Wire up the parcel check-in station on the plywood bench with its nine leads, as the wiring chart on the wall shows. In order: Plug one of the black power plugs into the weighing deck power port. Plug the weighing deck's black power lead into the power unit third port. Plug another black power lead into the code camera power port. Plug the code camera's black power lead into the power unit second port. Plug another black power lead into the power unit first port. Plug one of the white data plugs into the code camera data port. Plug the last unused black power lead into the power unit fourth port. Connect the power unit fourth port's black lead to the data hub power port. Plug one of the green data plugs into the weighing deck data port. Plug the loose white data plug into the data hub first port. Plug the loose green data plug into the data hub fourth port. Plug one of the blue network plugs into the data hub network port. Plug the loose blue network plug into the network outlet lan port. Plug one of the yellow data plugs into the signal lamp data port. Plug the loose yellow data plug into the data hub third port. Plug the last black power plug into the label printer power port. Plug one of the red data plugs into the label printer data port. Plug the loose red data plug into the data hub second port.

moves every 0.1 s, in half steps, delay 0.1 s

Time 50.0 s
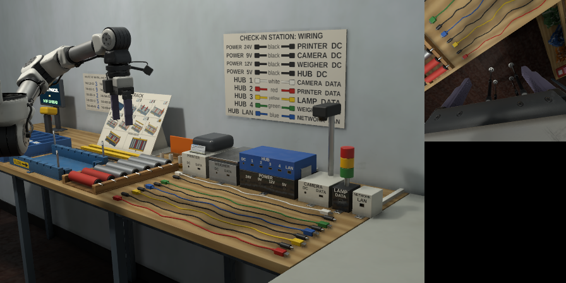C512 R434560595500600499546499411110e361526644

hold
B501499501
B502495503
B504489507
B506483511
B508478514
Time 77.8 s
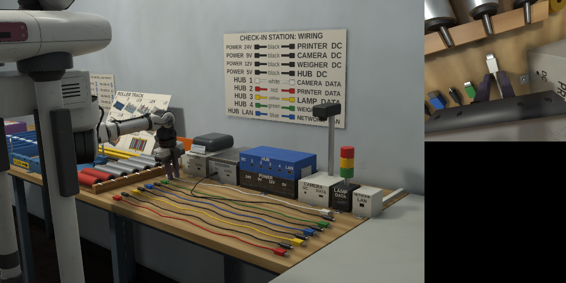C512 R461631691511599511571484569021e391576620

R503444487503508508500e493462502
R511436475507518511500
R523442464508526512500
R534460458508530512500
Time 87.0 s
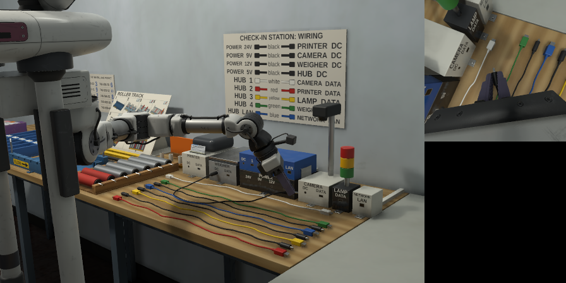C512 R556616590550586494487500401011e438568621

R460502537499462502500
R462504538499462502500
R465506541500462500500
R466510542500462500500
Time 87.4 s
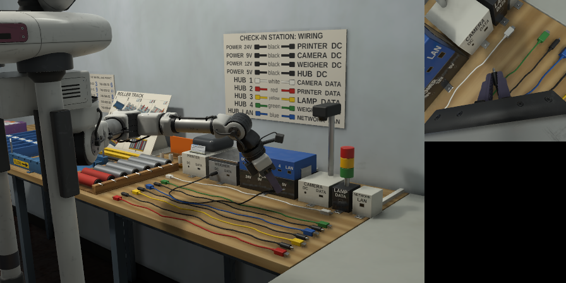C512 R547616597550586507515500401011e431567623

R468512544500462500500e479500503
R471514546500462500500e482498503
R471514549500462500500
R474516552500462500500
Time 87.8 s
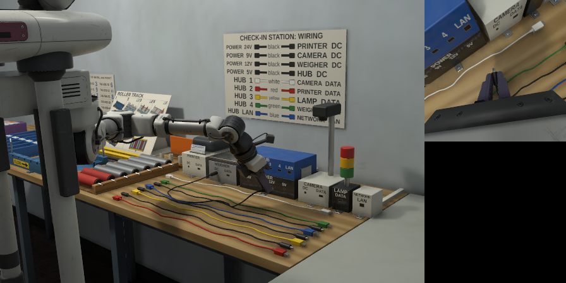C512 R539619608545586522545500411011e426567624

R477518557500462500500
R492520562502466501500e503506500
R511518564502474501500e521504497
R526514556500484500500e524504497
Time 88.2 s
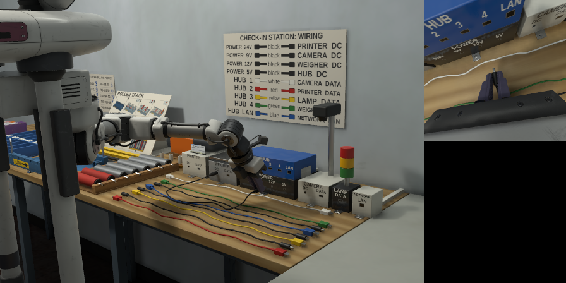C512 R535623620538586533567500426011e425569624

R529510543e521504497
R522506527
R512500510
R505498504
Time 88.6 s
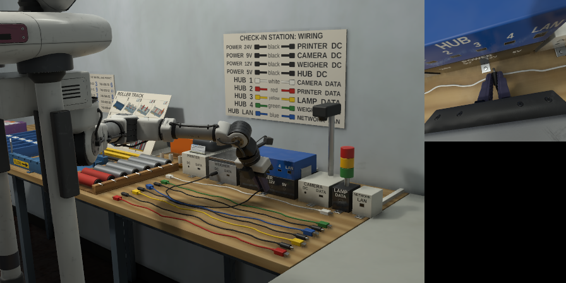C512 R540625629535587536572499431011e430570623

hold
hold
hold
R502500501
R506500505
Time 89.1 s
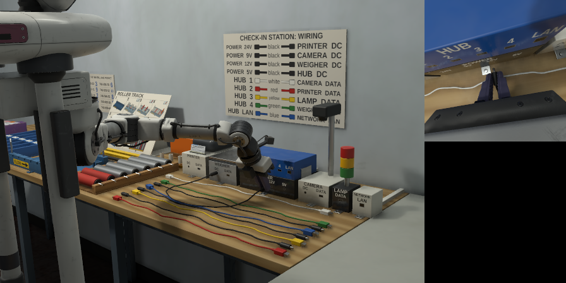C512 R541625630535586536572499431011e430570623

R508502507
R509500508
R509500508
R509500508
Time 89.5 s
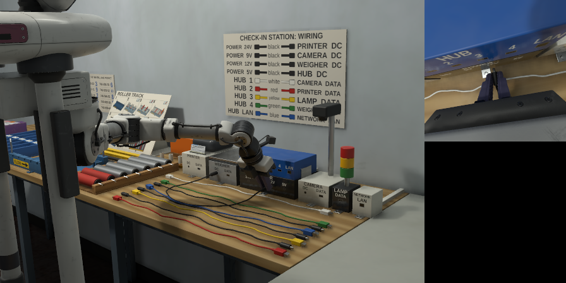C512 R542625631535587536572499431011e431570623

R508500507
R508500509
R509500511
R511500512
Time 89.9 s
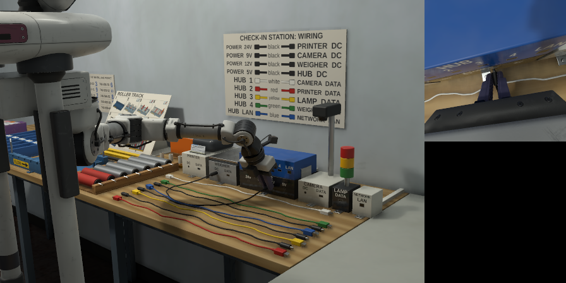C512 R544625632535587535572500430011e433570622

R511500512
R513500516
R514500517
R513500516
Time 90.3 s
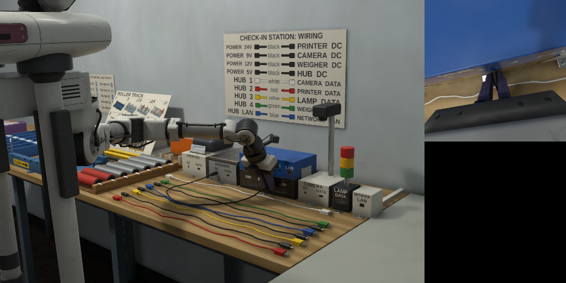C512 R545625634534587535572499431011e434571622

R517500520
R502502501503500497500
hold
hold
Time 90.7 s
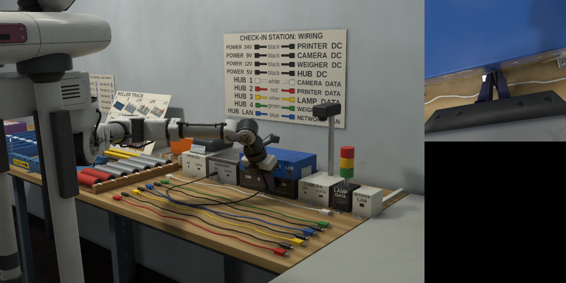C512 R545625634534587535572499431011e435571622

hold
hold
hold
R500500503503500500500
R499500502
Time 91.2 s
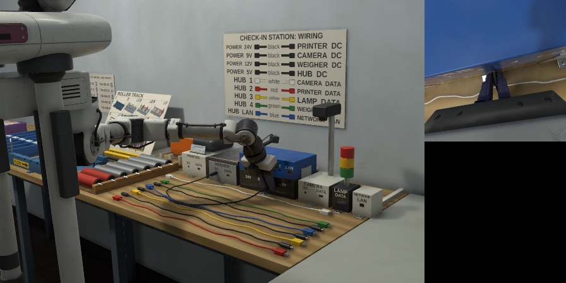C512 R545625634534587535572499431011e434571622

hold
R498500499501500498500
hold
hold
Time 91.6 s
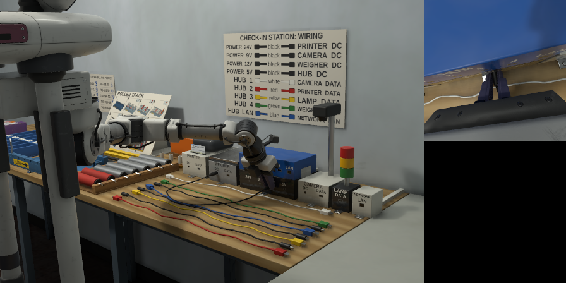C512 R545625634535586536572500431011e434571622

R497500500500500500510
hold
hold
hold
R500496497
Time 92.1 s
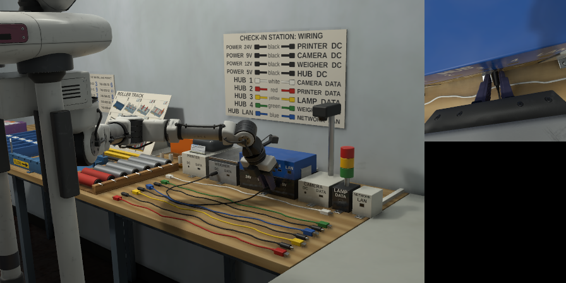C512 R545625634535586536572500431021e433571622

R491478489499500502500
R483456477
R481444460500510500500e485466505
R486442446499520502500
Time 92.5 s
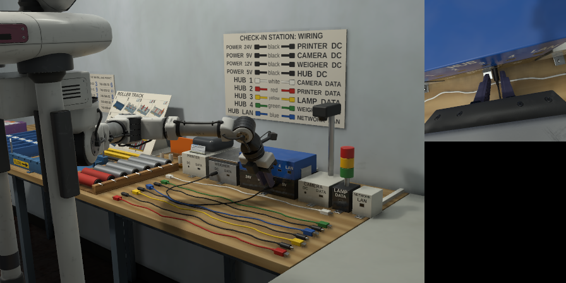C512 R543622632535587536572500431021e432569623

R497452436499530502500
R505462433500536500500
R508470433500538500500
R508474433500538500500
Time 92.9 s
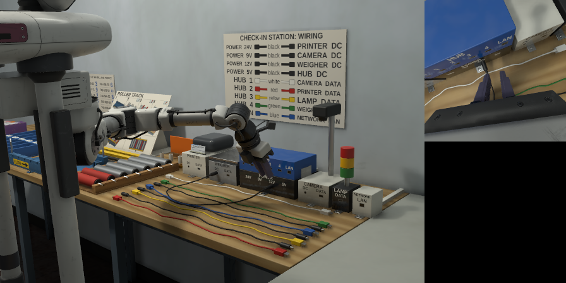C512 R541610619541587528557500418021e429564623

R508480433499538502500e503490500
R509486431499540502500e502490501
R509492431500540500500
R507500430500538500500
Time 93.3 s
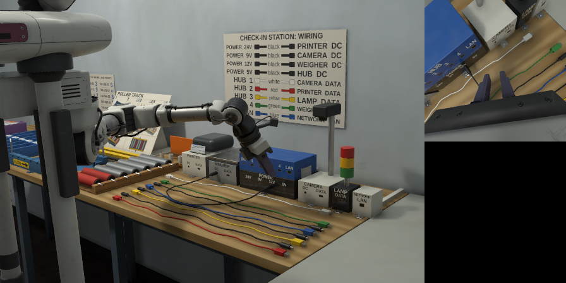C512 R543606604547587516532500405021e429562623

R506504431498538499500
R506506431497538500500
R508508433499538502500
R508512433500540500500e520506496
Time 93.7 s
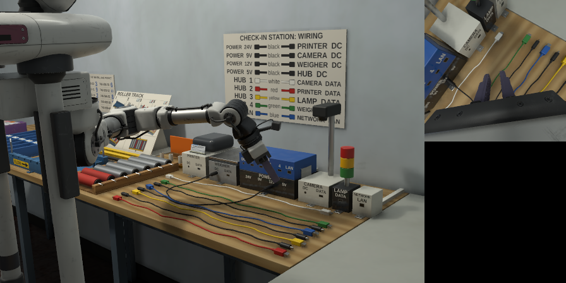C512 R544606590550587502504500400021e431565623

R506516431500540500500
R503516432500538500500
R505518430500538500500
R505518433498538499500
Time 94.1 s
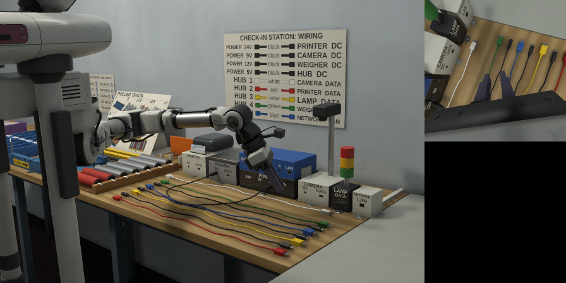C512 R545609575548587488475500403021e436567622

R506518431497538500500
R506518431500538500500
R509524428500540500500e543514484
R514530428500536500500e548512481
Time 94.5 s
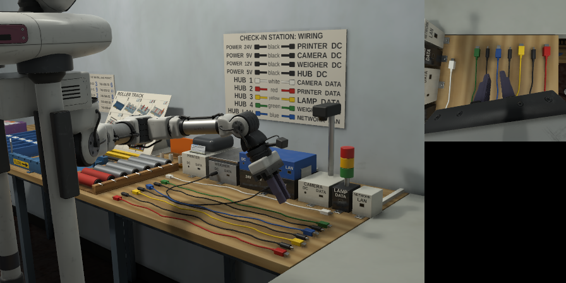C512 R547613561543587474449500414021e442571620

R522538434500528500500
R527544441500520500500
R529542457
R525534471
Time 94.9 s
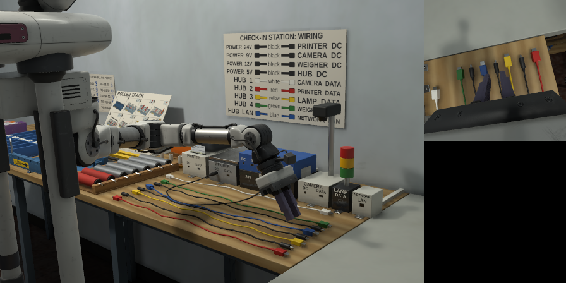C512 R551620547536587466432500427021e453575615

R516520485500500500500
hold
hold
R500500500
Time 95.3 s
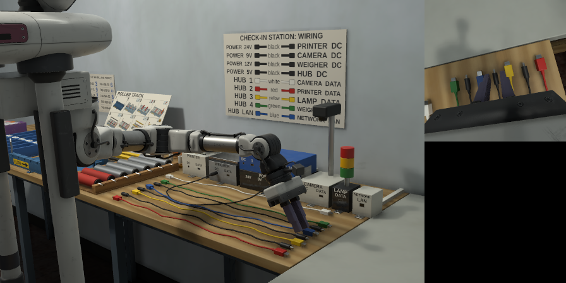C512 R554625543536587465431500428021e457578612

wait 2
R500502500
R499506502500502500500
R499510504
R499512504500502500500
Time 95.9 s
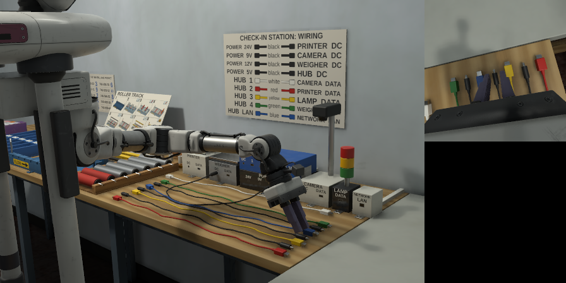C512 R554626543536587465431500428021e457578612

R497512503
R499512502500502500500
R499512502
R500512500
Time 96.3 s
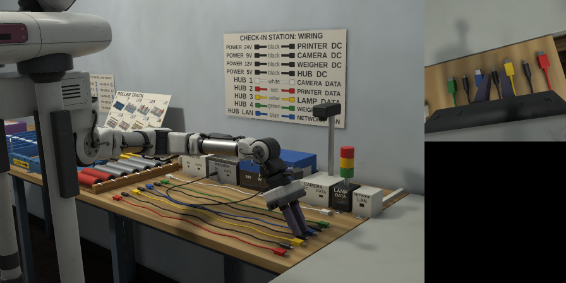C512 R554628543535587465430500429021e456580612

R500512500e500500500
R500512500e500500500
R500510500e496504502
R500512500e497506500
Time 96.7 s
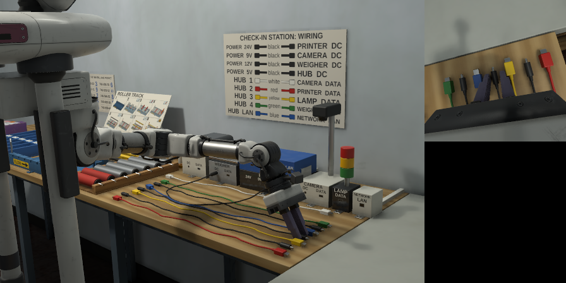C512 R554631543535587465429500429021e456580612

R500500500
hold
hold
hold
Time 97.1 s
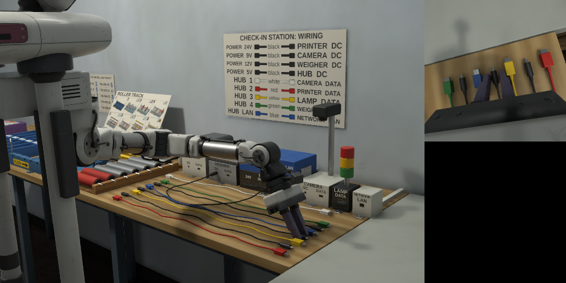C512 R554631543535587465430500429021e456580612

hold
hold
R500500500500500500479
hold
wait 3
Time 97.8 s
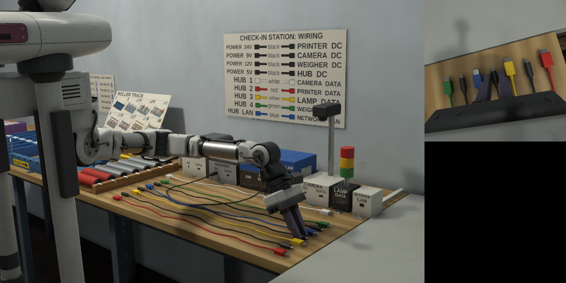C512 R554631543535587465429500429012e456580612

hold
R500492500
R500466500
R500440503500498500500
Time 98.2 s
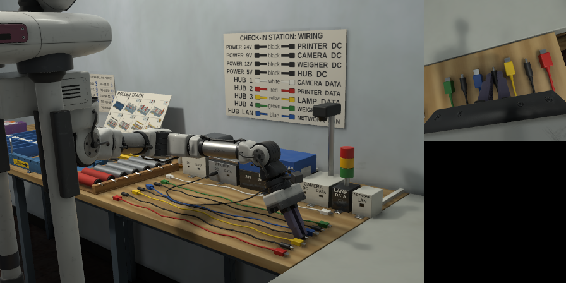C512 R554630543535587465429500429011e456580612

R502424513500488500500e498460509
R505424522498478499500e494454510
R505438531500468500500
R507456535500462500500
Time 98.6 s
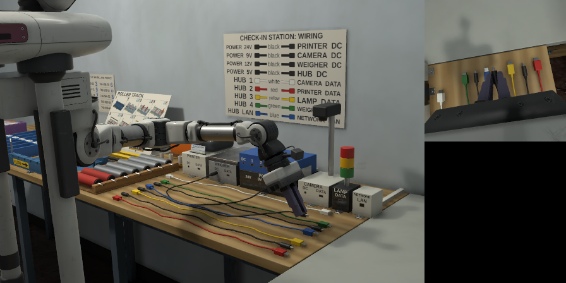C512 R555614547539586469438500422011e456572614

R508470536500460500500
R507478538500460500500
R506480539501460498500
R506482539501460498500e495478503
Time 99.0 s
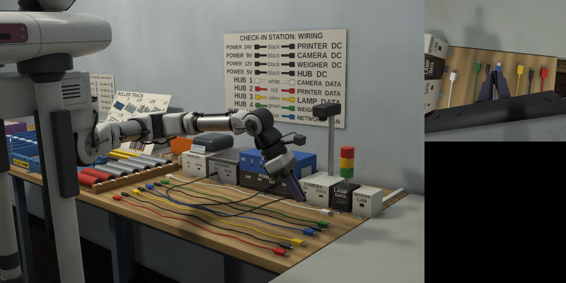C512 R556608554546587481463500407011e454567616

R506484539500462500500e499474502
R506484539500462500500e499474502
R504486538500460500500
R505486541500460500500
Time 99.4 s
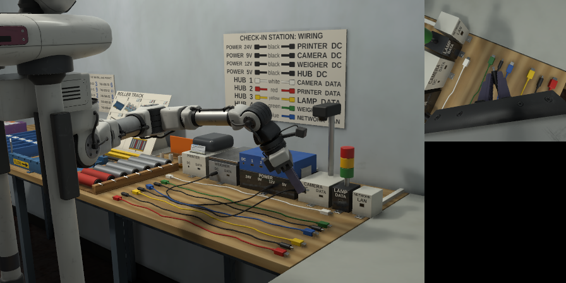C512 R557604563550586495491500400011e453563616

R505492541500460500500
R503496545500460500500
R501502545500460500500e500488500
R501508548501460498500
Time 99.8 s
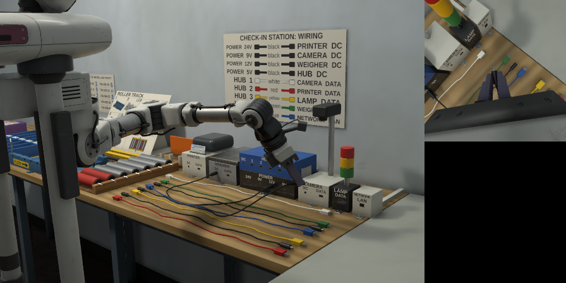C512 R558603572549587510520499402011e453560616

R500518552501460498500
R497530556500462500500
R495544561500462500500
R494556569502460501500
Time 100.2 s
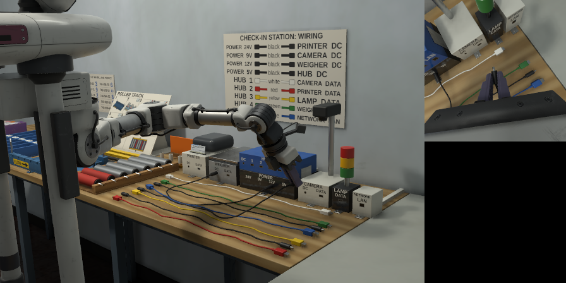C512 R558608583544586523547499412011e454561616

R497562571500462500500e501524498
R504560572500466500500e501522498
R518546568500476500500e511520493
R530534560500486500500e519518490
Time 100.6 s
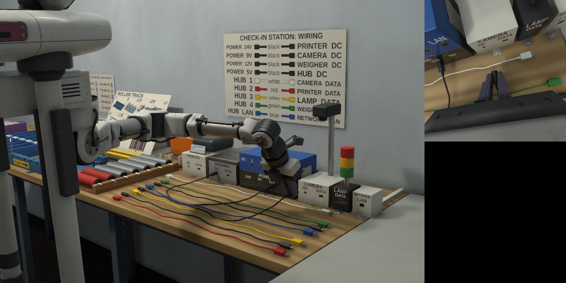C512 R558620598536587534569500428011e453566616

R534516550501494498500e519508490
R527510533501498498500e518504492
R517502517
R506500505500500500500
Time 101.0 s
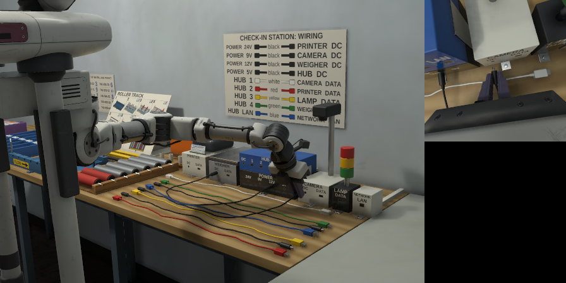C512 R564624607535586536572500431011e457568614

R503498500
hold
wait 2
R500500500
R503500503
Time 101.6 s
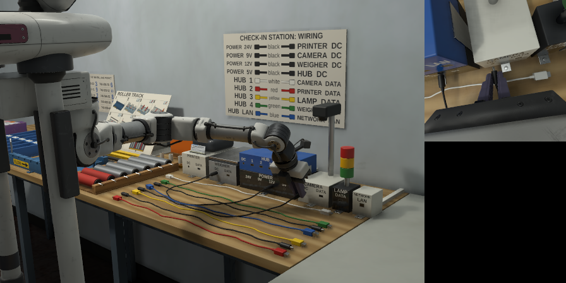C512 R565624607535587536572500431011e458568614

R508502507
R509500508
R508500509
R506500508
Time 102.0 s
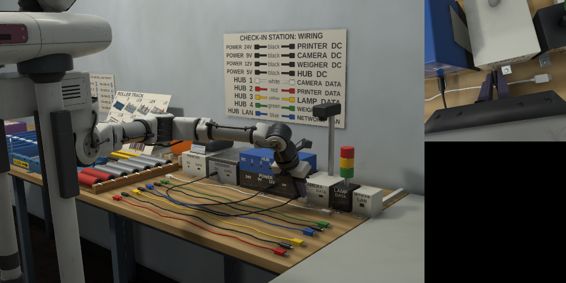C512 R566624609535587536572500431011e458568613

R508500509
R511500512
R512500513
R514500515
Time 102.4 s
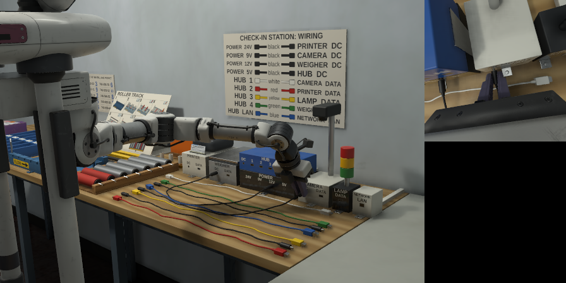C512 R567624610534587535572500431011e459568613

R515500516
R514500515
R518500518
R502502501501500498500
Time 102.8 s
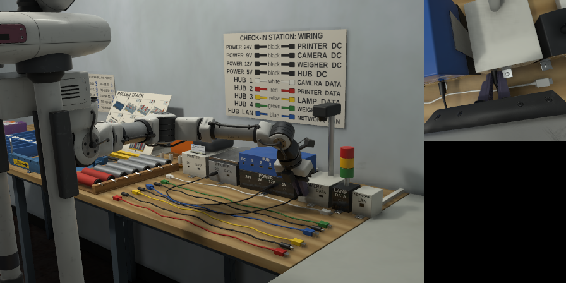C512 R568624610533588535572500431011e460569612

hold
hold
hold
hold
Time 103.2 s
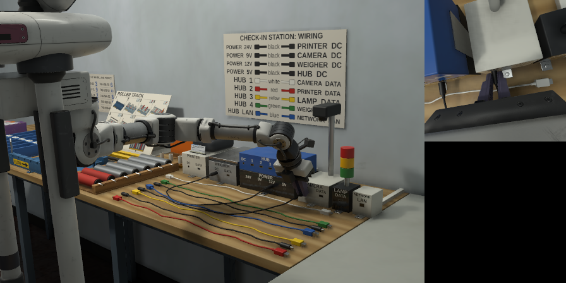C512 R568624610533587535572500431011e460569612

hold
R502500501503500497500
R500500500
R498500499
hold
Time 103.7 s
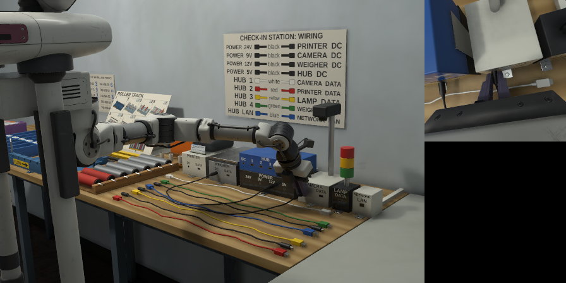C512 R568624610534587536572500431011e460569612

hold
R498500499500500500510
hold
hold
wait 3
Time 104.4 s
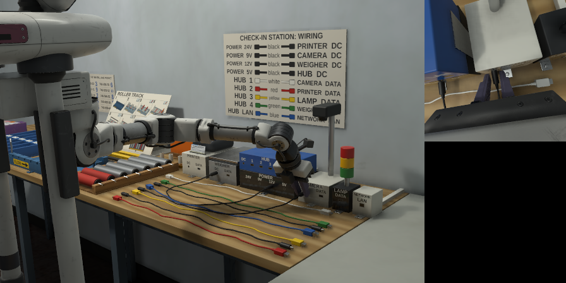C512 R568624610535586536572500431020e459569612

R495488496
R486468485
R469452484500496500500e478472513
R451446490500490500500e469466518
